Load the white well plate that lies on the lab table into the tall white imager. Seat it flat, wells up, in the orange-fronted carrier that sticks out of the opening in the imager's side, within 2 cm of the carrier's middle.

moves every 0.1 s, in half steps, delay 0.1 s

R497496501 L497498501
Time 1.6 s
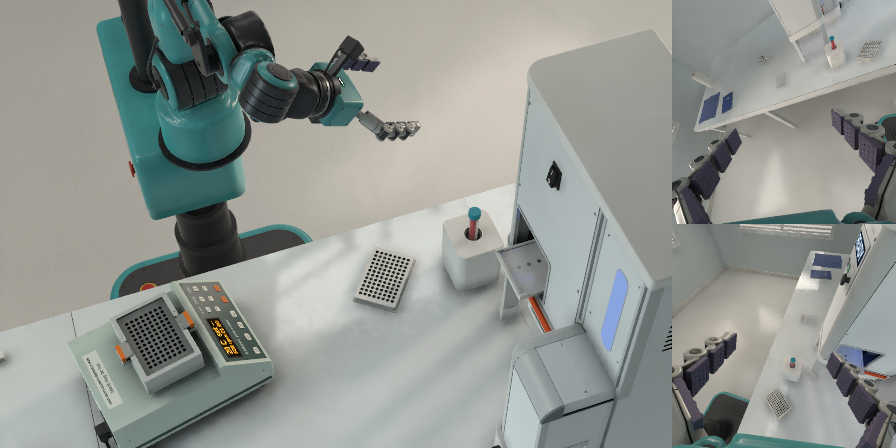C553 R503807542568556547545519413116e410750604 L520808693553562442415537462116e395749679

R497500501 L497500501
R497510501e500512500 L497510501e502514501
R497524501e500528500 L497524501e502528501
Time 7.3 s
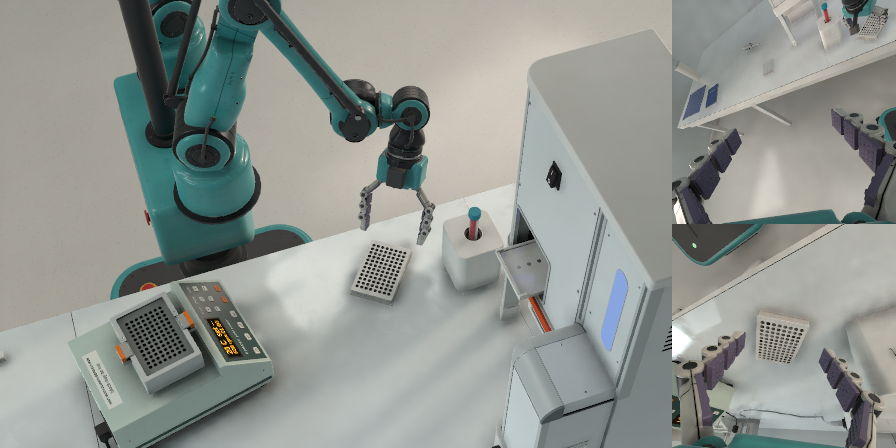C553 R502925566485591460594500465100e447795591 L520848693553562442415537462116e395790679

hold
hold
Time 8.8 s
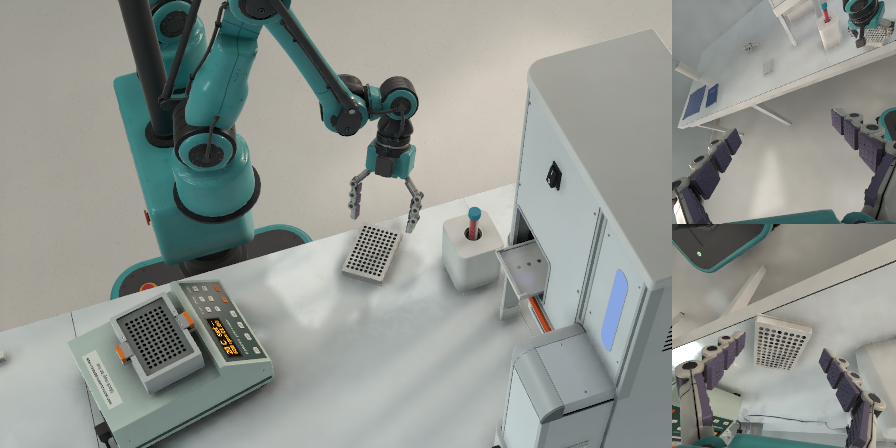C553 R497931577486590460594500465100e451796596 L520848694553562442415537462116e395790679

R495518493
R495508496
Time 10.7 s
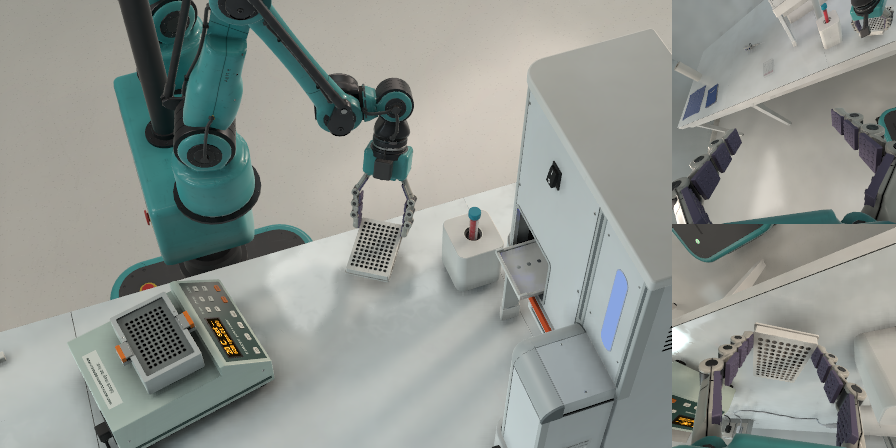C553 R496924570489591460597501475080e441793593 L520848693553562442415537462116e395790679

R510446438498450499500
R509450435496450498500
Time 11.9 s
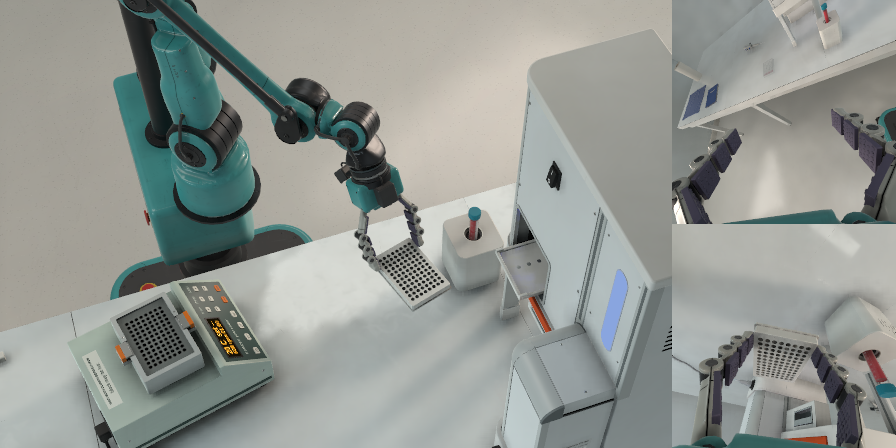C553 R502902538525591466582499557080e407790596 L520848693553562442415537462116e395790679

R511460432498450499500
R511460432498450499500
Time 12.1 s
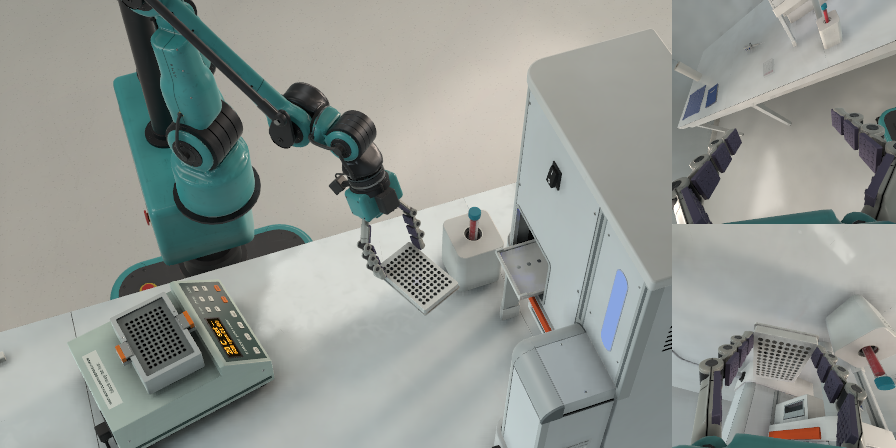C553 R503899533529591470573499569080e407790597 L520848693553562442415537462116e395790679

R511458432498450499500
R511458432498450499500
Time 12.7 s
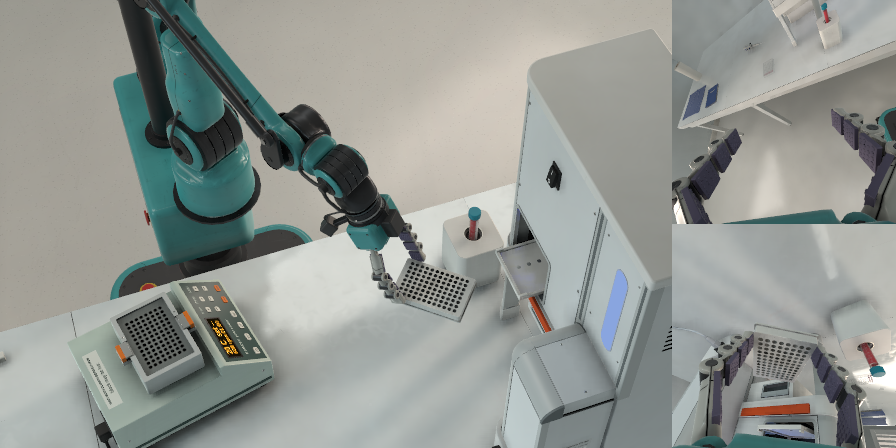C553 R507890516539591485537499593080e414789594 L520848693553562442415537462116e395790679

R511454436498450499500
R510452438498450499500
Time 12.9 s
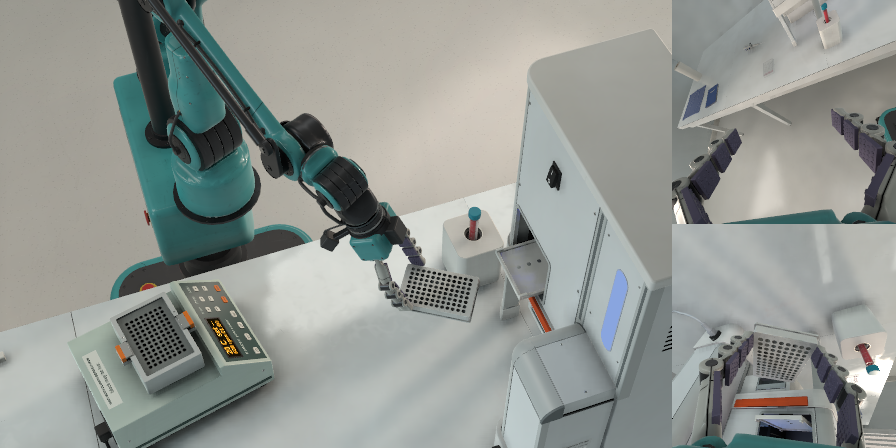C553 R508886511541591491524499597080e418789590 L520848693553562442415537462116e395790679

R511450441498450499500
R510446447498452499500
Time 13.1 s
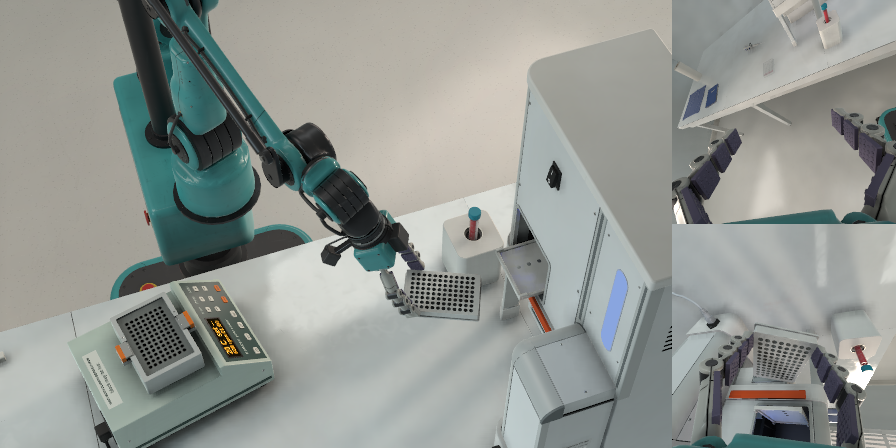C553 R509882505542591497509499600080e421790586 L520848693553562442415537462116e395790679

R508446455498456499500
R506448465499460497500
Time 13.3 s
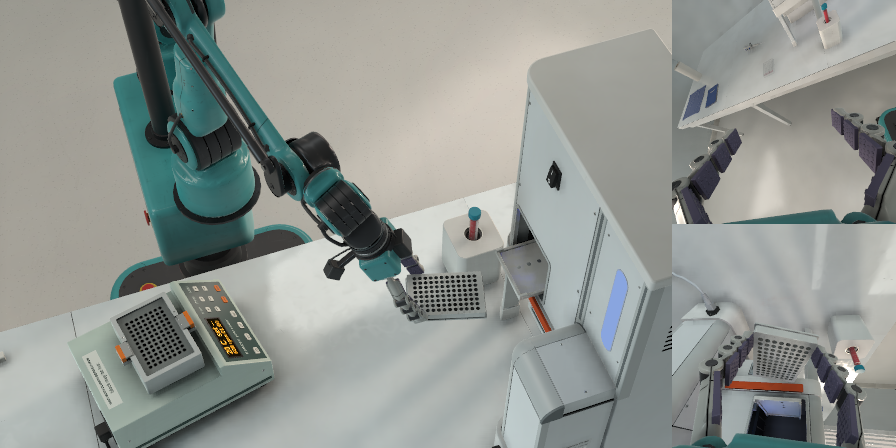C553 R510879501542591502495500600080e424790581 L520848693553562442415537462116e395790679

R505452476501466498500
R502458486501474498500
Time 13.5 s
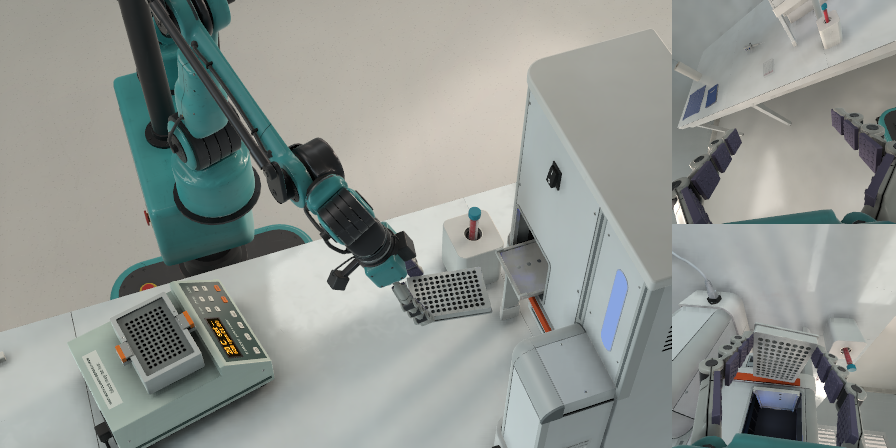C553 R511874497542591507483500599080e426791578 L520848693553562442415537462116e395790679

R503466495500480500500
R501476498
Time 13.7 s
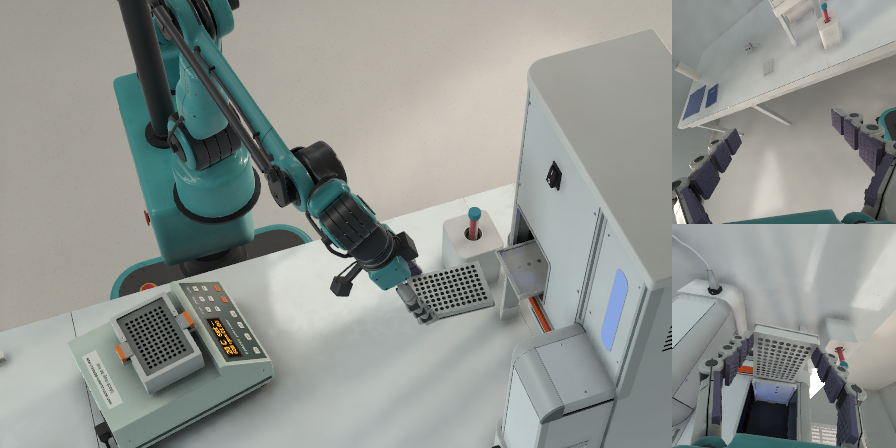C553 R511871496541590511475500597080e427791575 L520848693553562442415537462116e395790679

hold
hold
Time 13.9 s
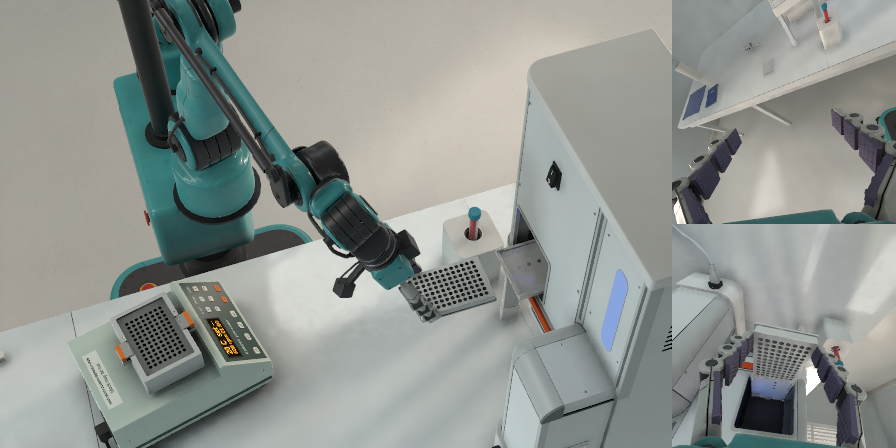C553 R512869495541591513470500596080e428792575 L520848693553562442415537462116e395790679

R497496501
hold
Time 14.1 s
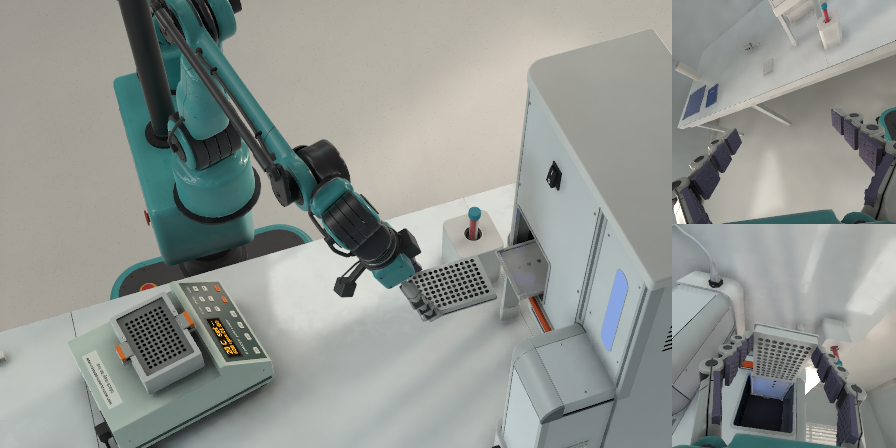C553 R512869495540591513470500595080e428792574 L520848693553562442415537462116e395790679

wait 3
R496496503
hold
hold
R516488508
R541482515
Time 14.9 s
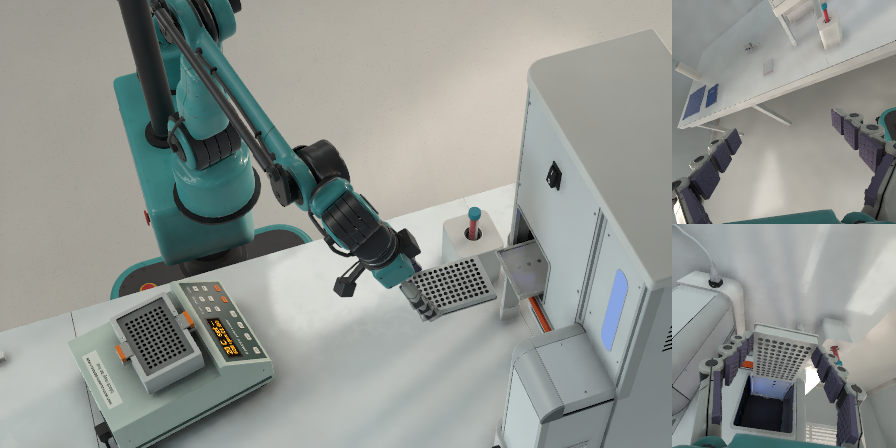C553 R512869495540591513470500595080e428792575 L520848693553562442415537462116e395790679

R572478526
R595482533501500498500
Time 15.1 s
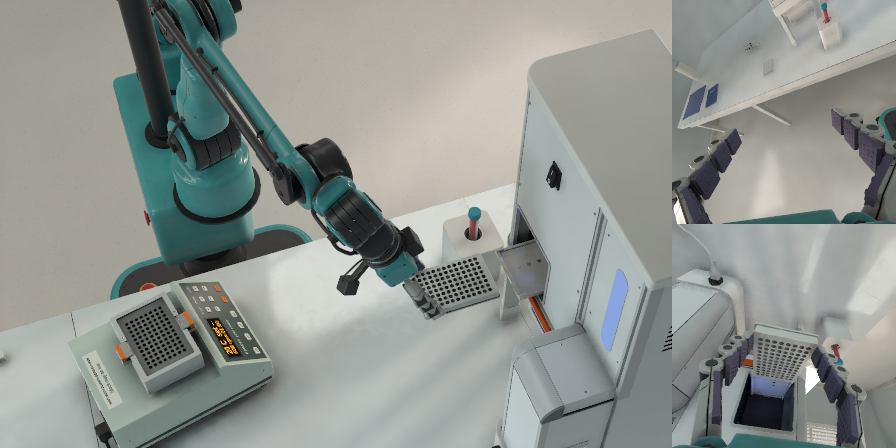C553 R514868496540591513470500595080e428792574 L520848693553562442415537462116e395790679

R610486539
R614490539
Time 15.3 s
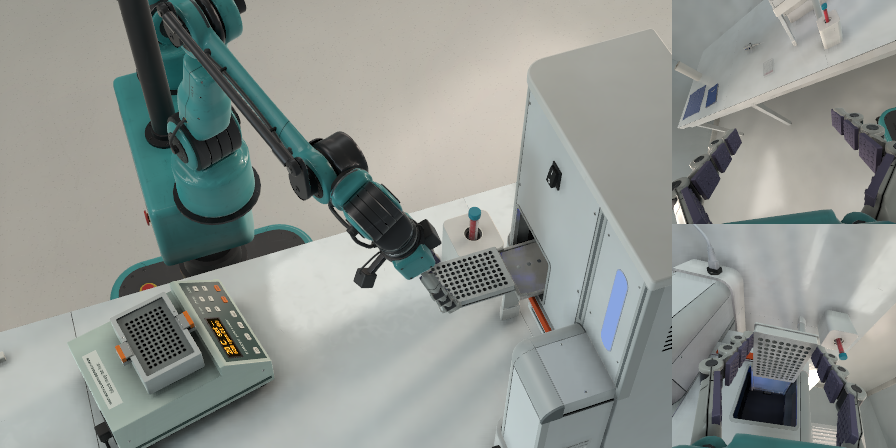C553 R521866498540591513470500595080e431792573 L520848693553562442415537462116e395790679

R610492539
R603494536
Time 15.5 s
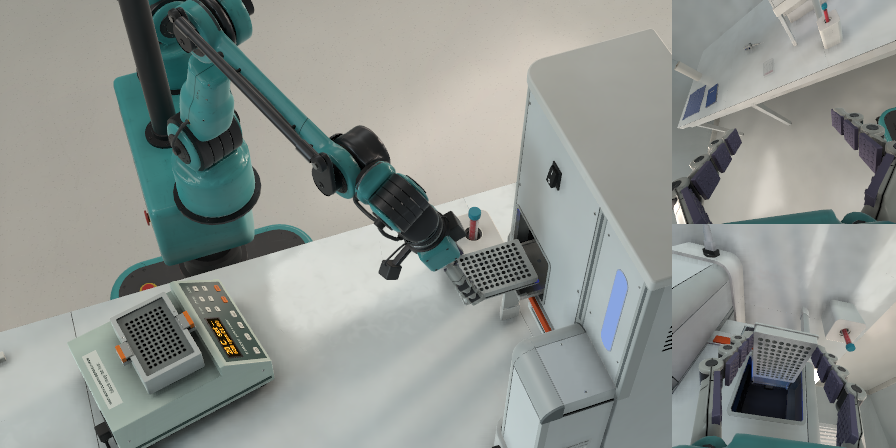C553 R531866501540591513470499595080e434793572 L521848693553562442415537462116e395790679

R589496532
R572498526
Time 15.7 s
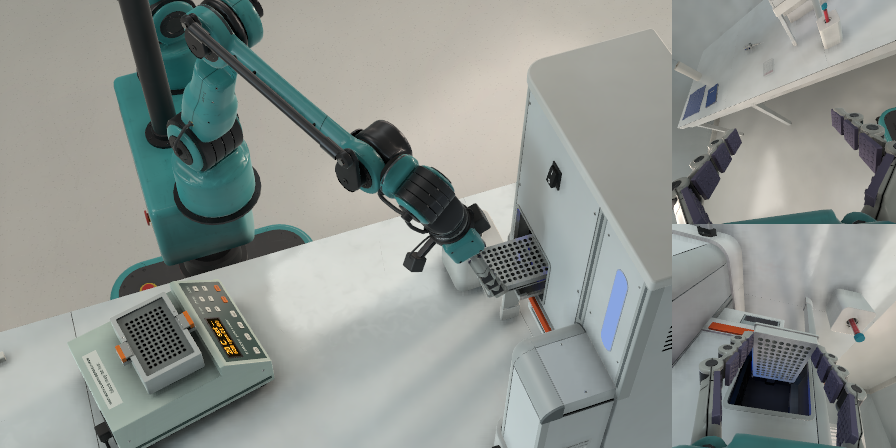C553 R540866504540591513470499595080e438795570 L521848693553562442415537462116e395790679

R553500519
R533506514
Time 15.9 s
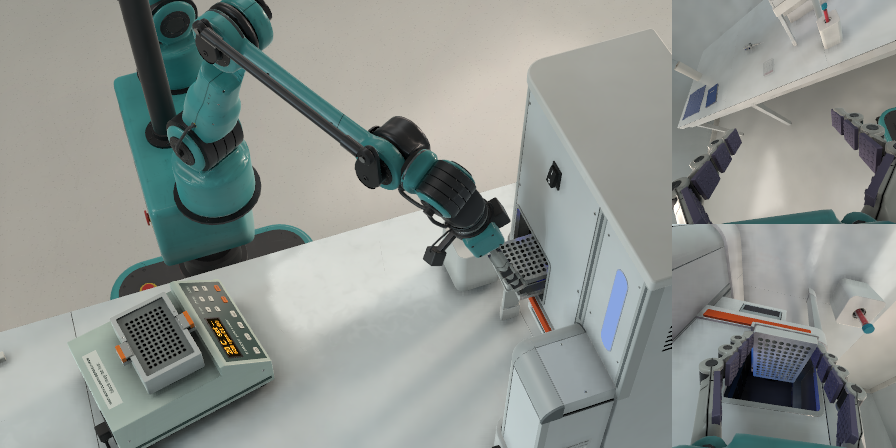C553 R547866507540591513470499595080e441796569 L521848693553562442415537462116e395790679

R516510508
R506514505
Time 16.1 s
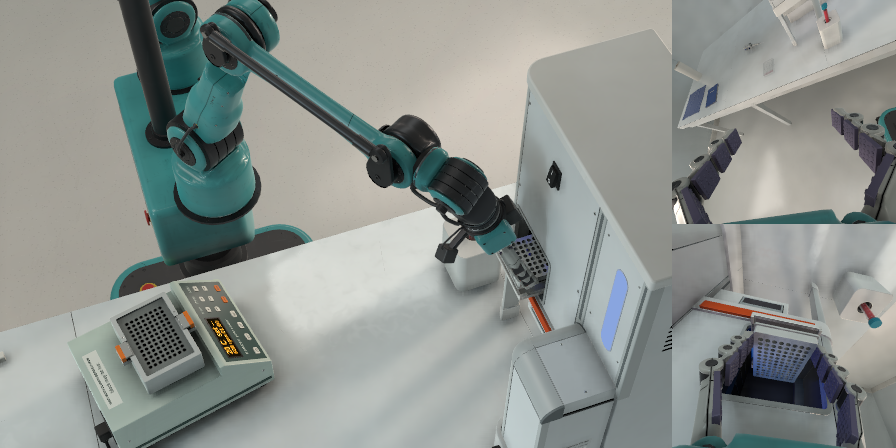C553 R551866508541590513470500595080e443797568 L521848693553562442415537462116e395790679

R501516503
R499516502
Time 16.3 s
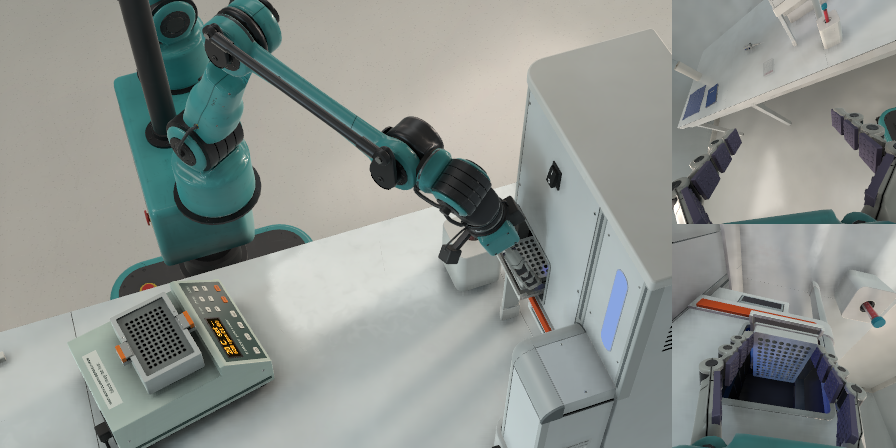C553 R552868508541590513470500595080e444797568 L520848693553562442415537462116e395790679

R497510501
hold
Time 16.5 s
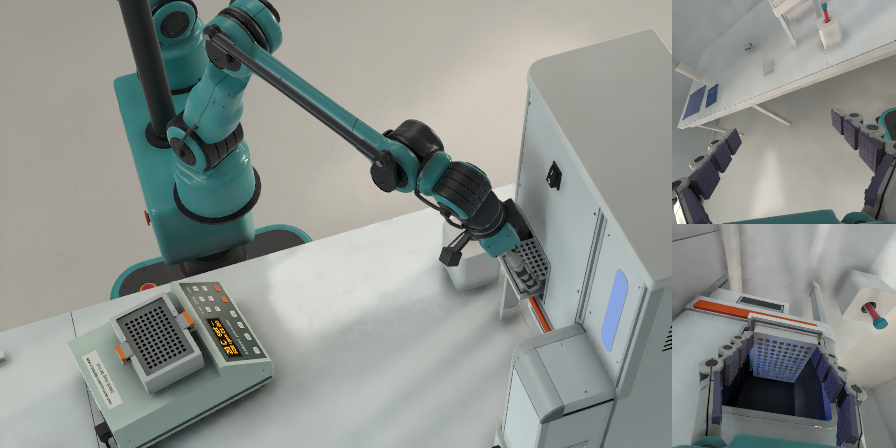C553 R552870508541590513470500595080e444797568 L520848693553562442415537462116e395790679

hold
hold
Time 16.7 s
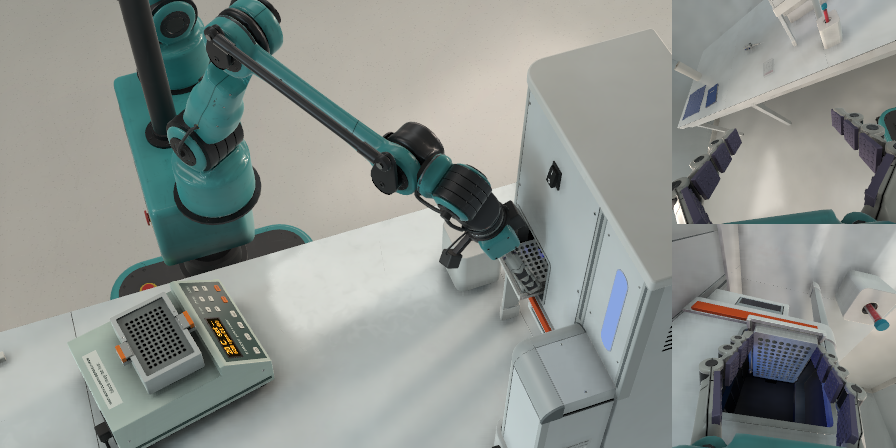C553 R552870508541590513470500595080e444797568 L520848693553562442415537462116e395790679

R497496501500500500511
hold
hold
